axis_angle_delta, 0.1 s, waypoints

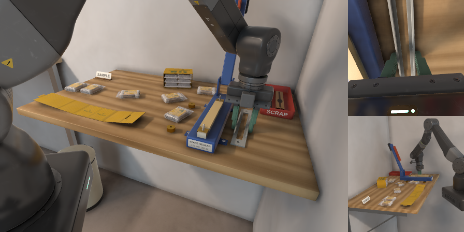R 583 161 14, -1 0 -100, 82 -57 0, 35. Base. Camera 291 -281 309, 18 86 -47, 98 -20 1

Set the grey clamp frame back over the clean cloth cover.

position: 0.1 0.0 1.5; rotation: 0.68 0.73 -0.07 0.7; gripper: 0.0
base: 0.0 0.0 0.0
